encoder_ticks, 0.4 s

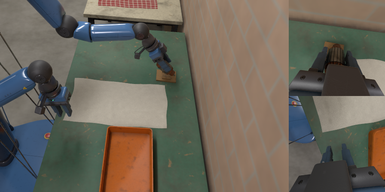R joints -20 -15 134 0 -107 -73, 348 -119 885, 20 7 -98, 98 4 20, 28. L joints 4 27 71 2 -58 -4, 739 253 867, 64 1 -77, 1 -100 0, 51. Torso joints 677. Camera 641 -739 1708, 0 68 -74, 99 9 8
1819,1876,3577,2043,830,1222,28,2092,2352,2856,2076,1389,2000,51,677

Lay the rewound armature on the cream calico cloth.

1819,1873,3578,2043,832,1222,28,2092,2347,2873,2075,1380,2001,42,677
